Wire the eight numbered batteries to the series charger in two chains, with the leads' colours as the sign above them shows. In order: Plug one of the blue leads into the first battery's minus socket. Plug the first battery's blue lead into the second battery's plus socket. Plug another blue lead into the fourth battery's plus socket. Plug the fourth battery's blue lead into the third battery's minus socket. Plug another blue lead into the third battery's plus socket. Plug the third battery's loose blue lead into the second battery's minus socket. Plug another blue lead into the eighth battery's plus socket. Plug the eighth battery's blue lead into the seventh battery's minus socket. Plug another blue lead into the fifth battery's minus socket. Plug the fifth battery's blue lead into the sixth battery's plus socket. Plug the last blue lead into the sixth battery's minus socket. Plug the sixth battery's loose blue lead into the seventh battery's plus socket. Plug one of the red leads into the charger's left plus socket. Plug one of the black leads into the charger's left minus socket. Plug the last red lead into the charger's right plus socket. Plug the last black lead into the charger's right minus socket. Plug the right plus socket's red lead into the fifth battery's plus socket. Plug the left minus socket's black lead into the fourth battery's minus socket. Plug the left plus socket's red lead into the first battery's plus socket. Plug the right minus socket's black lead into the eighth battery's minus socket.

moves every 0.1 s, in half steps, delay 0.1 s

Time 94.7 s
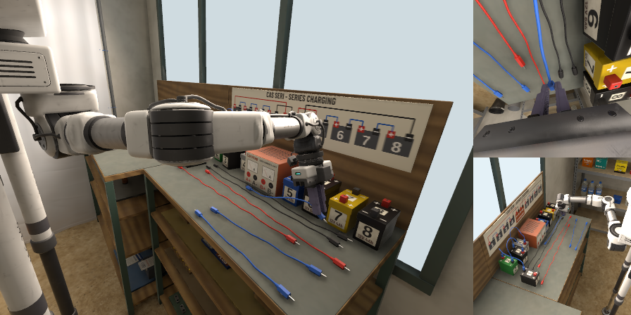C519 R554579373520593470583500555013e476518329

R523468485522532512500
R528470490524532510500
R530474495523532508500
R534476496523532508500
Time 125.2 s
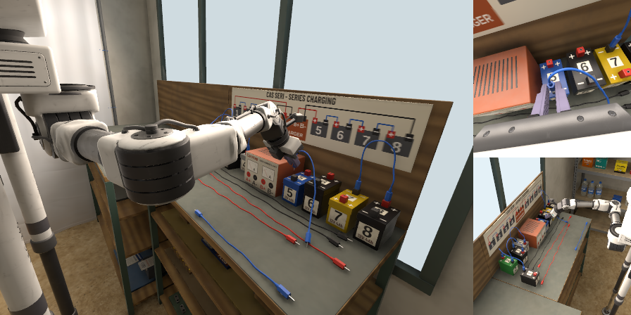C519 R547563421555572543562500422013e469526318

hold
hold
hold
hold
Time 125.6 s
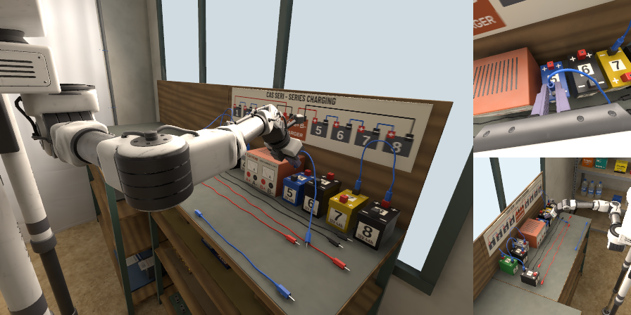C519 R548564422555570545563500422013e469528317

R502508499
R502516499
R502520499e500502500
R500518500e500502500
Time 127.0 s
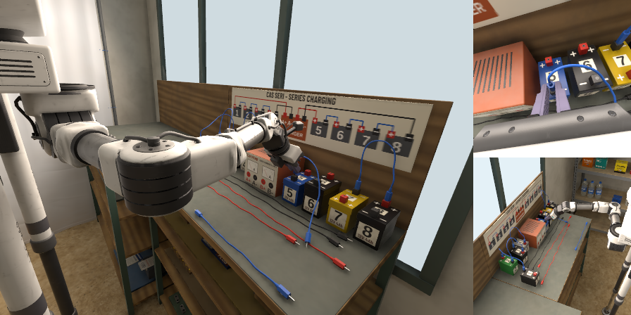C519 R548569422555571544563500422013e469530318

R505528503500500500500
R506528505
R505518503
R502508501
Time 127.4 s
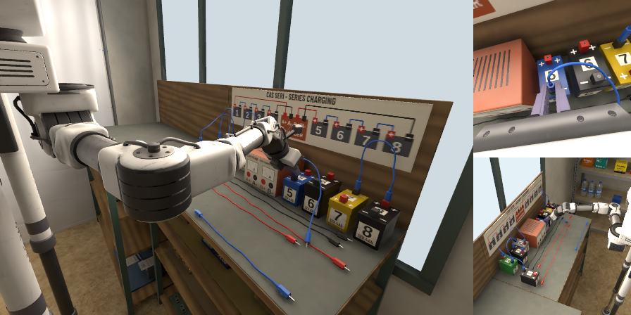C519 R548571422555570545563500422013e469532317

R500500500
R500496500
hold
hold
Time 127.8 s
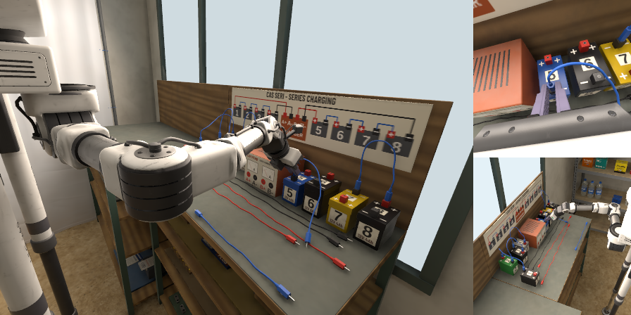C519 R548571422555571544563500422013e469532317

R500496500500500500512
hold
hold
hold
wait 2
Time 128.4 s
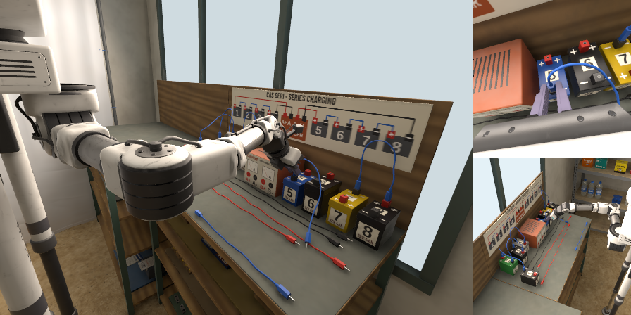C519 R548571422555571544563500422023e469532318

R497500497
R492492494e496490493
R482476482499498502500
R471462471495494506500
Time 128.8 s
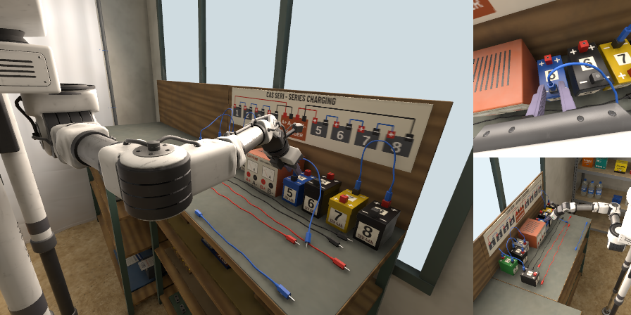C519 R547570421555571544563500422025e469531317

R466454454489490512500
R464450435483486520500
R469456422478482523500e473446479
R474464412476480524500e474456481
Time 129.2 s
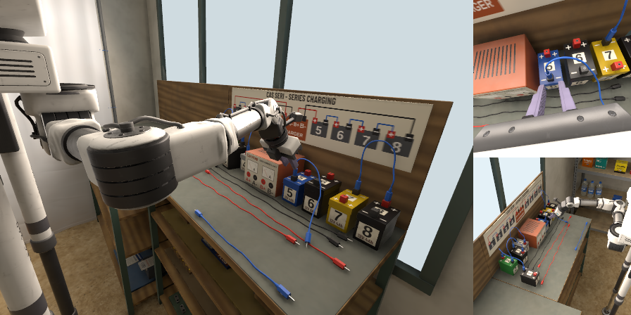C519 R541561412546578542568500426025e464523312

R480476404474478524500e479468485
R485488400474478524500e485472492
R492502400473478522500
R498514399471480523500
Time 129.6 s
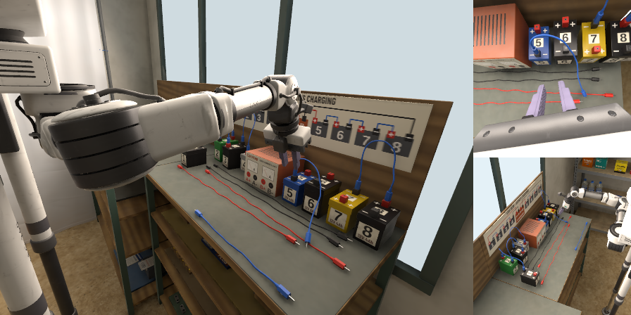C519 R536555393527591533578500437025e459516308

R501526404471480521500
R502538414470480519500e507492508
R504542434475484514500e509494510
R504536457482488509500e509496510
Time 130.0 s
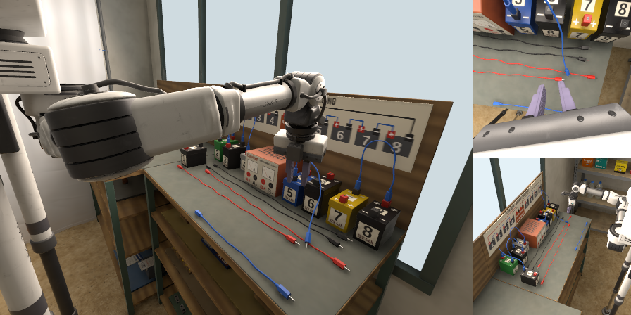C519 R536560373509598517586501450025e459514309

R502524479489494505500
hold
R499502498498500501500
R500500500
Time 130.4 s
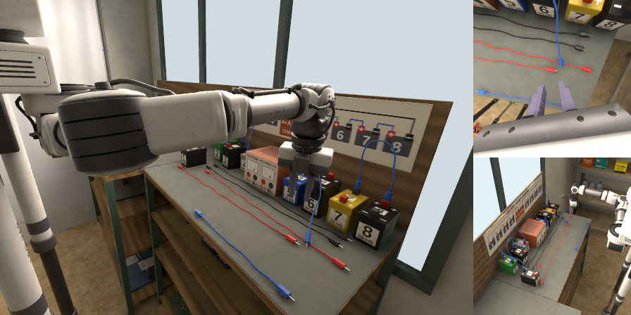C519 R536565368503600508589501454025e460513310

hold
R505504503496500499500
R510514505491500498500
R519528515483500499500
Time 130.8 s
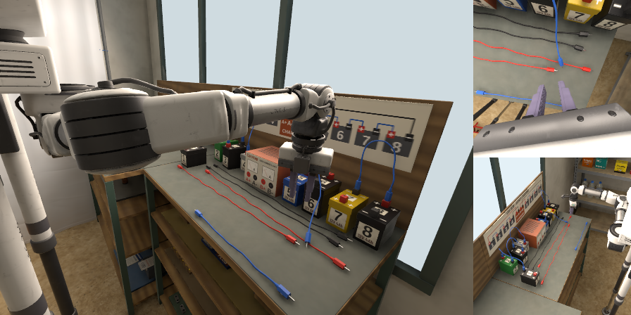C519 R537566368504600506589500455025e461513311

R530542525473502500500
R535552527466504497500
R534558523464504498500
R527554515468504497500e544500564
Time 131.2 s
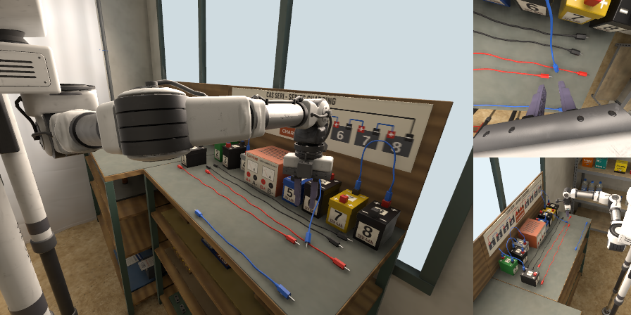C519 R543575372504599487588490454025e469513320

R516540506477502498500
R508524500485502498500
hold
hold
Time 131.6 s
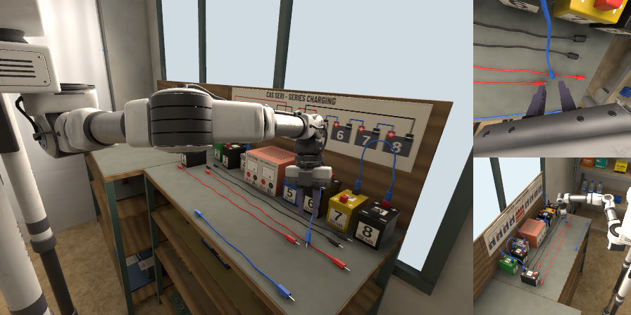C519 R546582374505596471587482455025e476513330

hold
hold
R500518494504500499500
R500538487506498498500
R501556481508498498500
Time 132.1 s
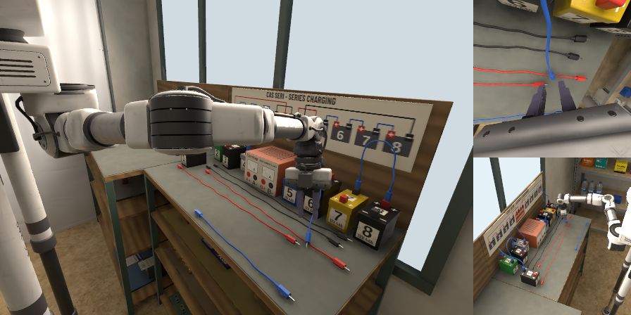C519 R546585373505596473587482454025e476514330

R503562482508498498500
R502550487e497524488
R502532491e499510496
R501514498
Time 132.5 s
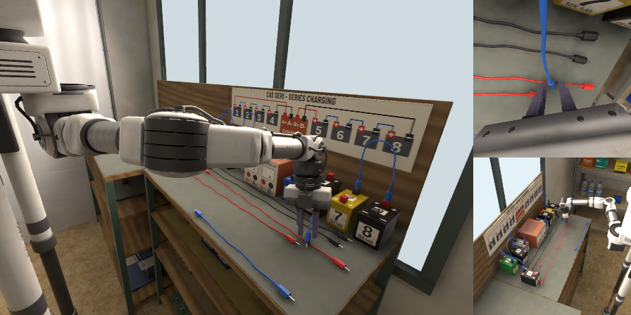C519 R547595369507597477588483455025e474521326

hold
hold
R500500500500500500475
hold
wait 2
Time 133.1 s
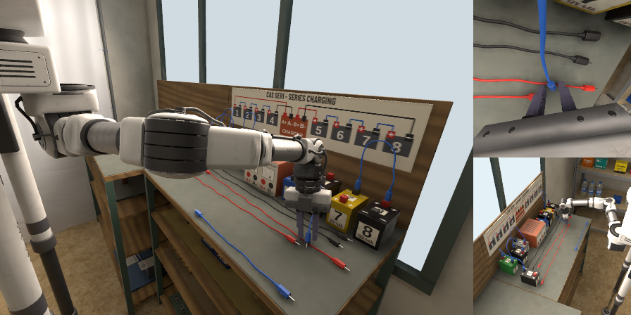C519 R547597369507597477588483455024e474521326

hold
hold
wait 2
R501484502506502498500
R502464506513504496500
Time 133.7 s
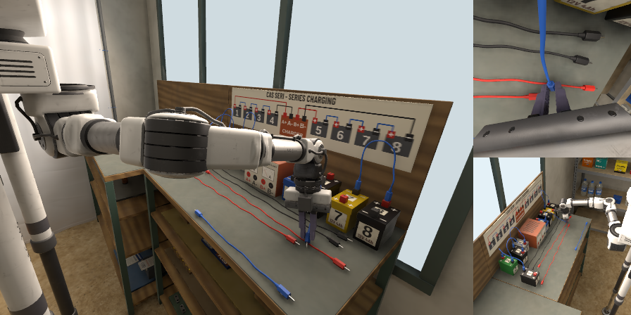C519 R547597369507597477587483455013e474521326

R506436515523506493500
R514416525530508489500e478478473
R522408539535510486500e481480478
R527412550535512486500e488490487
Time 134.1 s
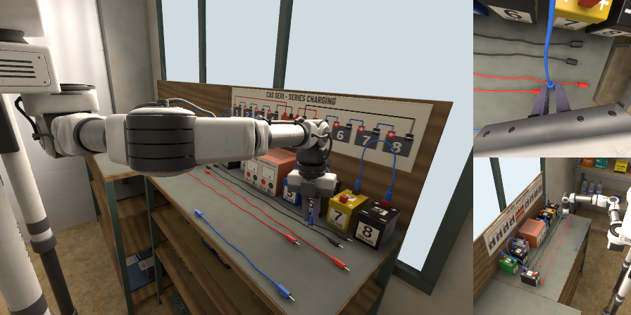C519 R549583373512599493584486448013e471518321

R531424558533512486500e494496495
R535434563533510484500e503500503
R540442565530510483500e507504508
R540448567530512483500e510506512
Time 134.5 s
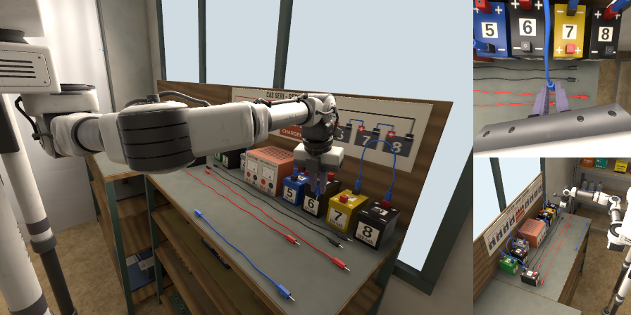C519 R555567385523596516578491438013e470517320

R544454571530512483500
R547458574530512481500
R549468575530512481500
R550478577529512479500e517518522
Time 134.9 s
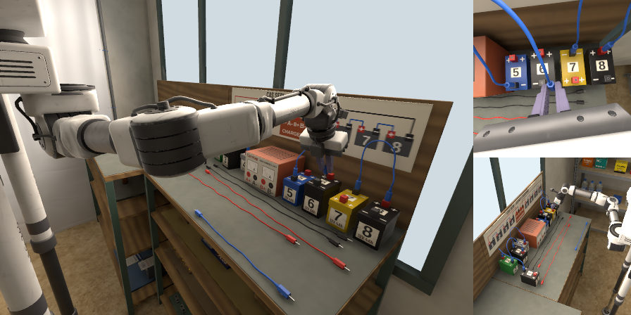C519 R565558400537587532572496430013e473519324

R548492573527514480500
R547506568525512480500
R537516550520510484500
R526518532513506488500
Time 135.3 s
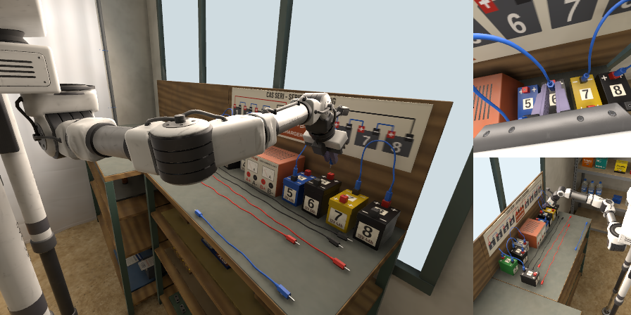C519 R575557415551574544565500424013e476524329

R512512513507504494500
hold
hold
hold
hold
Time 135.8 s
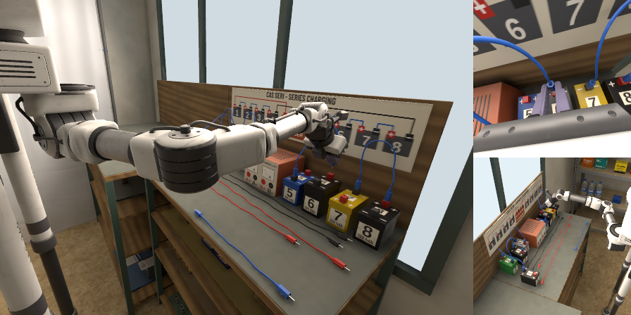C519 R577559417555570546563501422013e477528330

R498508501498500501500
R498518501
R500522500e500500500
R502520499e499504498
R500516500e500508500
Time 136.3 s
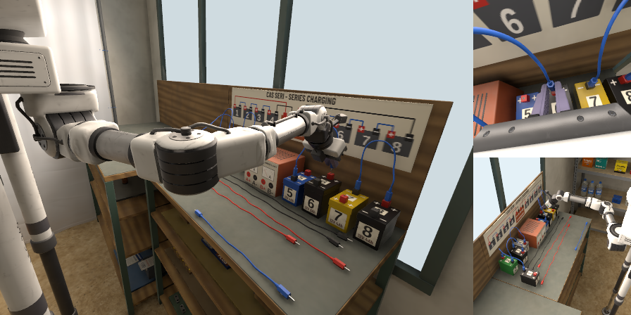C519 R577562418555571545563501422013e477529330

R498516501e500508500
hold
R500506500
hold
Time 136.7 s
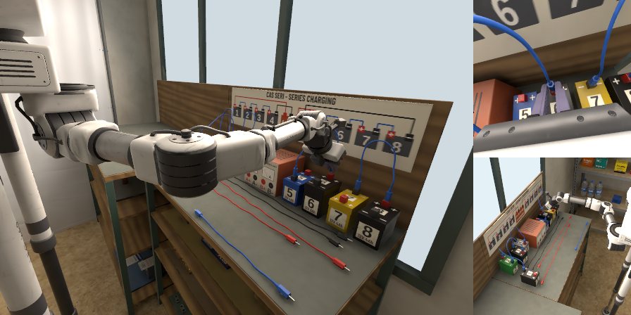C519 R577565418555570545563500422013e477530330

hold
R500510500
R502516499
R502522501
R505528503
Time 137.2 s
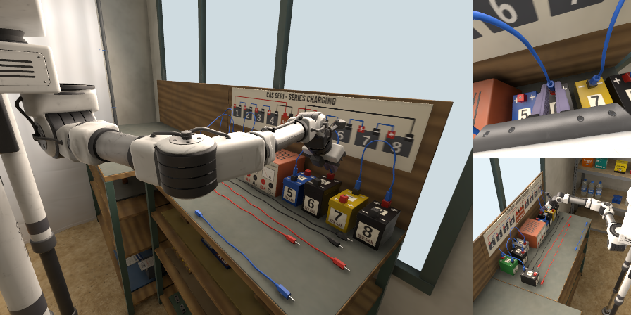C519 R577566418555570545563501422013e477531330

hold
hold
R502508501
R500500500
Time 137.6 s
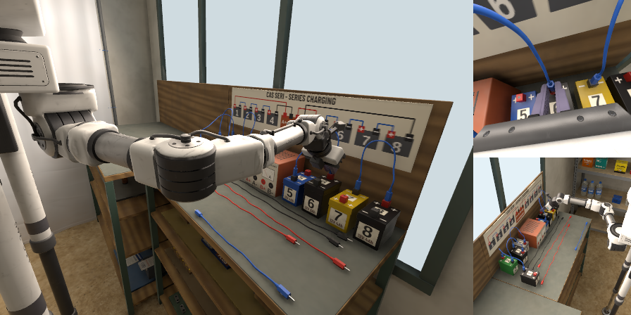C519 R577567417556569546563501422013e477532330

R500498500
hold
hold
hold
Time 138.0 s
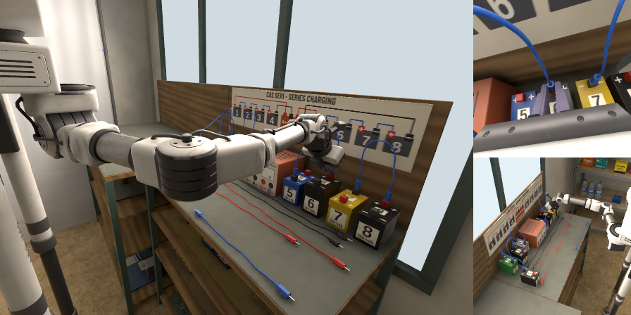C519 R577567418555570545563501422013e477532330

R500496500498500501500
hold
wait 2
R499494498500500500512
hold
